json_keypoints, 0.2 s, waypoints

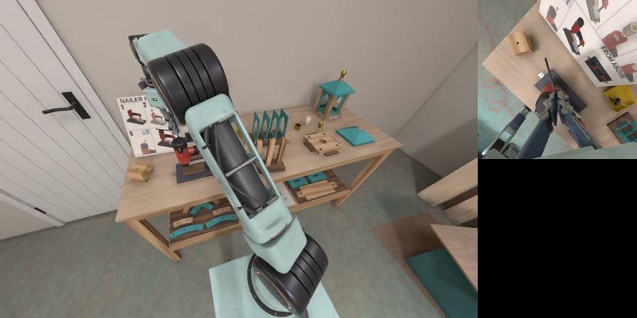R 591 203 227, 0 0 -100, 89 -46 0, 3. Base. Camera -3 112 618, 66 -20 -72, -30 -96 0
{"arm": {"points": [590.9, 203.5, 347.2, 581.0, 208.2, 227.1, 601.3, 197.6, 227.2]}, "base": [0.0, 0.0, 0.000]}

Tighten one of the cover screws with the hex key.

{"arm": {"points": [590.4, 202.5, 353.4, 581.9, 206.4, 233.3, 599.8, 197.5, 233.4]}, "base": [0.0, 0.1, 0.000]}
